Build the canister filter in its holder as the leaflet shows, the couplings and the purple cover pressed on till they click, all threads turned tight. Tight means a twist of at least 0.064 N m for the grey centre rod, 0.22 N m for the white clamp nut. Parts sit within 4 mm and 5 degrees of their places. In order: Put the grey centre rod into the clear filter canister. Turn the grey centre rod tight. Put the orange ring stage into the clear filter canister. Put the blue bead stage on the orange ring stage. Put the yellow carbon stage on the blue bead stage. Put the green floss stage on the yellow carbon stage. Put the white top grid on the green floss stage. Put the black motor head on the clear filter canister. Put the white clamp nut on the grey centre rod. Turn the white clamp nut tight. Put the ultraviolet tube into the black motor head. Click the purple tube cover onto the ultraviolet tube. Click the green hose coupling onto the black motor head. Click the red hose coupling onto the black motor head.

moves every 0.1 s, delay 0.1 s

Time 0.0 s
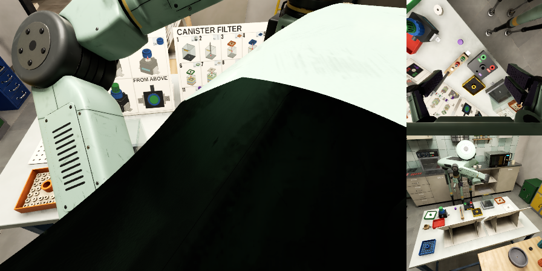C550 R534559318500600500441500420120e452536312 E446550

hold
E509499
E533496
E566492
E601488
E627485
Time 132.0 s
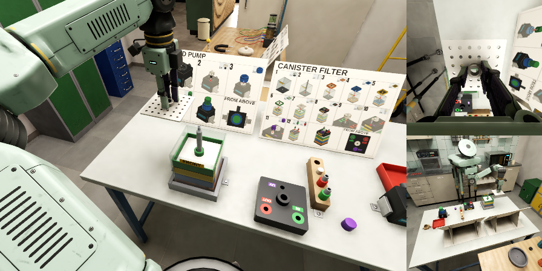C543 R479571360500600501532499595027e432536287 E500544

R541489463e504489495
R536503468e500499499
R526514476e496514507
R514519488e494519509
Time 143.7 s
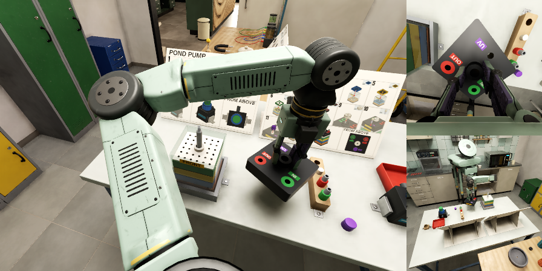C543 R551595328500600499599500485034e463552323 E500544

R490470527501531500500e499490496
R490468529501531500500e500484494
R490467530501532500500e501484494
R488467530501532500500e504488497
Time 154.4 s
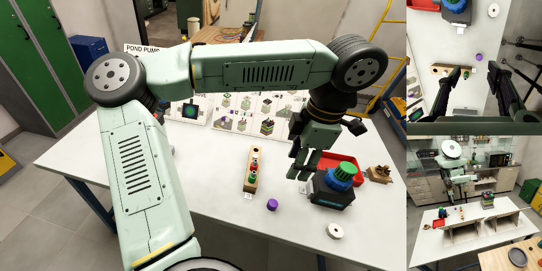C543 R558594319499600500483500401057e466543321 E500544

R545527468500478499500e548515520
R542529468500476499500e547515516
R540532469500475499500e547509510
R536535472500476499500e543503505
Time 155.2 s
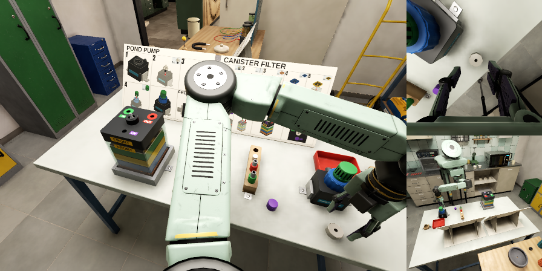C543 R587621297499600500542500409057e503551330 E500544

R501519500
R500511501
R499506501
hold
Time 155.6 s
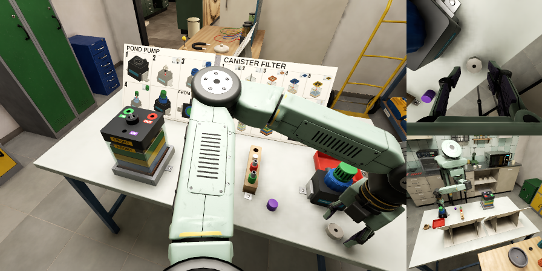C543 R588628297500600500545500411057e505554331 E500544

R500501500
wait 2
R500501500
R501503500
R501505500
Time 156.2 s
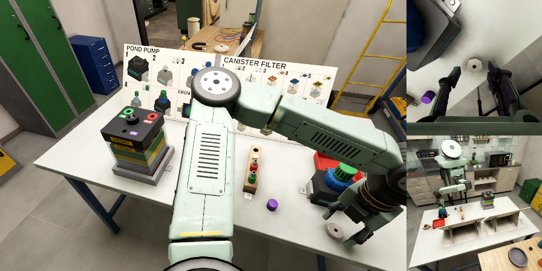C543 R588629297500600500545500411057e505554331 E500544

R501506500
R501506500
R500506500
R500506500
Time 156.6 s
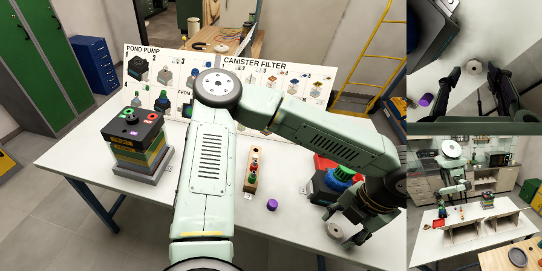C543 R588631297500600500545500411057e506555332 E500544

R500506500
R500506500
R500506500
R500505500
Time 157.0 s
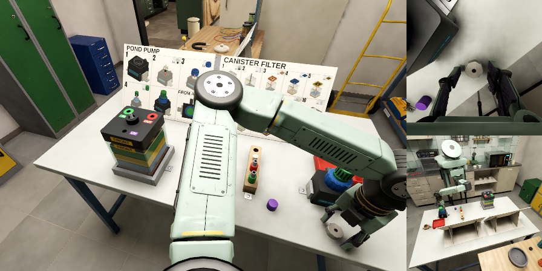C543 R588633297500600500545500411057e506556332 E500544

hold
hold
hold
R500500500500500500460
R500500500500500500460
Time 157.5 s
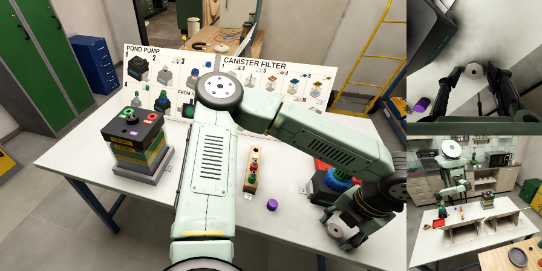C543 R588635297500600500545500411057e506557332 E500544

R500500500500500500460
R500500500500500500460
R500500500500500500460
R500500500500500500462
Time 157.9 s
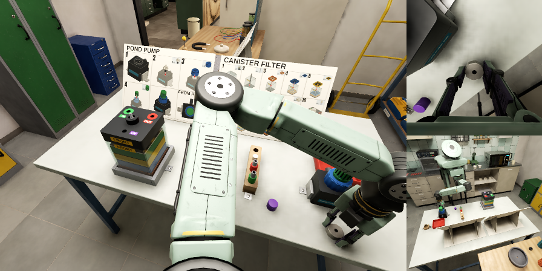C543 R588635297500600500545500411036e506557332 E500544

hold
hold
hold
hold
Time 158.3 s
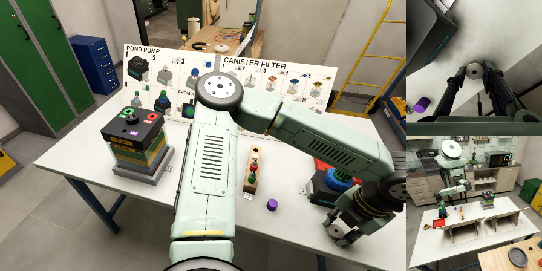C543 R588635297500600500545500411035e506557332 E500544

hold
hold
R500491500
R499481501500499500500
R493469503500495500500
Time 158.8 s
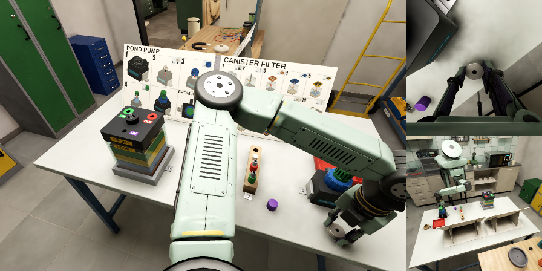C543 R588632297500600500545500411035e506556332 E500544

R485462506500491500500
R473460511500490501500e467491497
R463462516500489501500e456503499
R458467518500482501500
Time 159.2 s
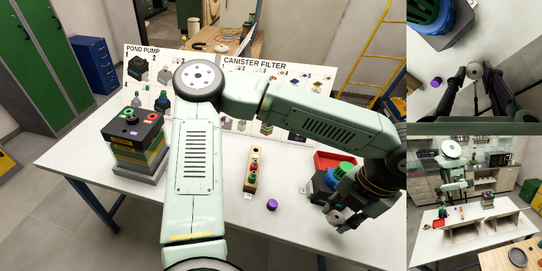C543 R580617300500600500556500417035e497550330 E500544

R457471519500473501500
R454472519500469501500
R451472521499468501500e446502485
R448471523499469501500e446508483
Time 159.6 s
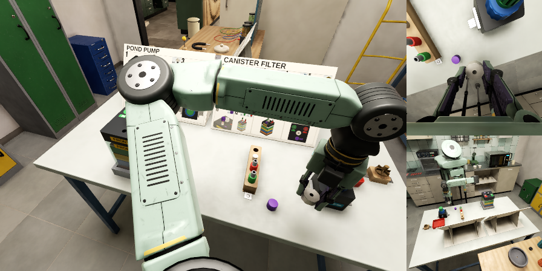C543 R562604308500600501582500443035e476547326 E500544

R447472524499471501500e449503477
R446472523500473501500
R445472523500474501500
R444473524500474501500
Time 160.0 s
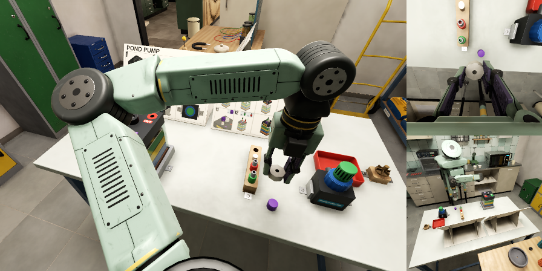C543 R540593318501600500598499480035e454548317 E500544

R446475523500474501500e462488459
R446475524500473501500e467487459
R445475524500472501500
R444476524500470501500
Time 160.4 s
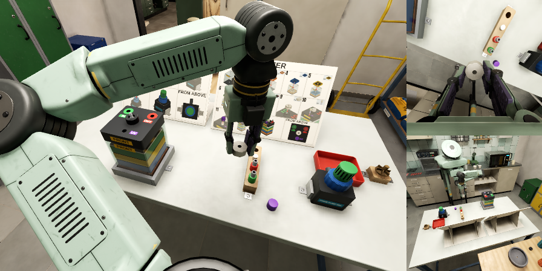C543 R515581329501600500598499522035e434543296 E500544

R444478524500469501500
R444479524500472501500
R445481524500477501500
R443482526500479501500
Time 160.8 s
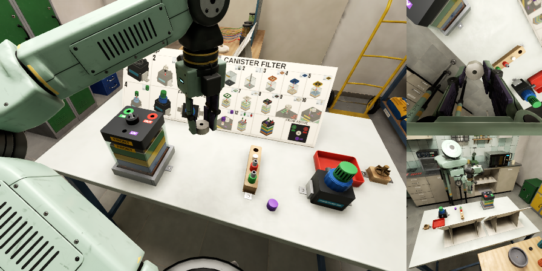C543 R496573337500600500584500554035e428541286 E500544

R442485526500481500500e492501485
R441490526501481501500e493503488
R441495526501479501500
R441499525500475501500
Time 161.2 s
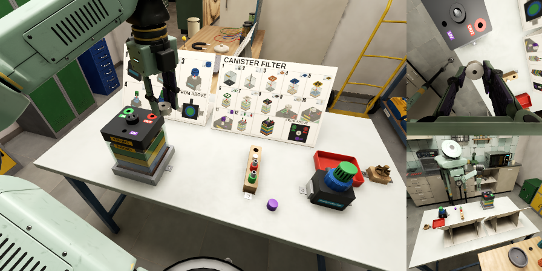C543 R472567348501600500565500576035e425541279 E500544

R445504524500473501500
R454510521501477501500
R463515517501483501500
R479518510501490501500
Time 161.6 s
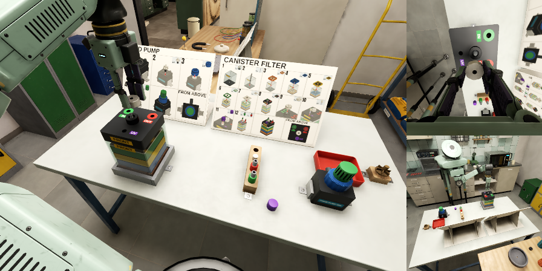C543 R451569357501600500536500593035e424541277 E500544

R493518504
R500513501
R500507500500500500500
hold
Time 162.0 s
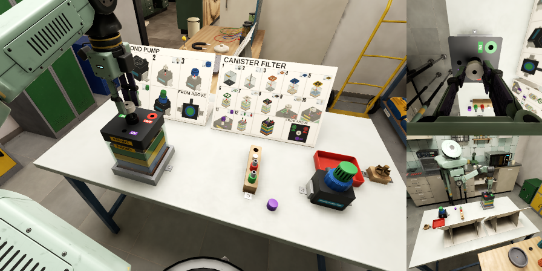C543 R447575358500600500531500595035e422543276 E500544

hold
hold
R501501500
R502503500
R502505500
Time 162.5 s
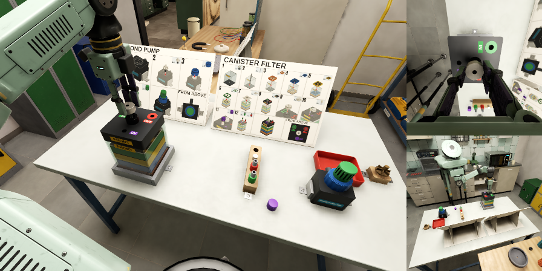C543 R448576358500600500531500595035e422544276 E500544

R501505499
R500505499
R500505500
R500506500
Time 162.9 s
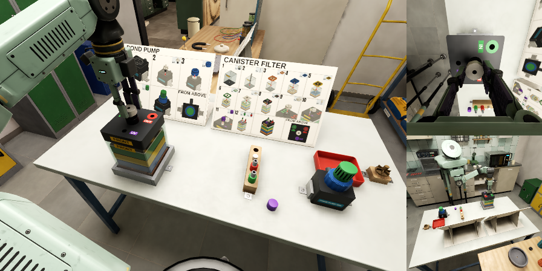C543 R448578358500600500531500595035e422545276 E500544

R501506500
R500505500
R500505500
R500498500
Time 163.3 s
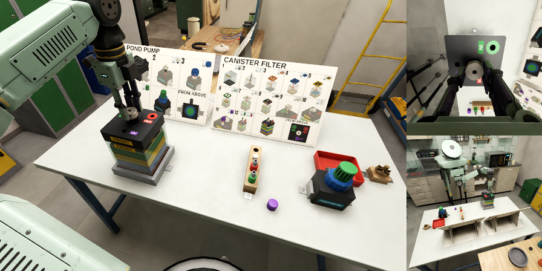C543 R448580358500600500531500595035e421545276 E500544

hold
hold
R501498499
hold
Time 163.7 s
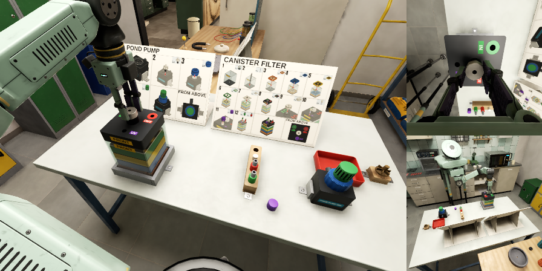C543 R448580358500600500531500595035e421545276 E500544

hold
R500499499500512500500
R500500500500526500500
R500500500500540500500
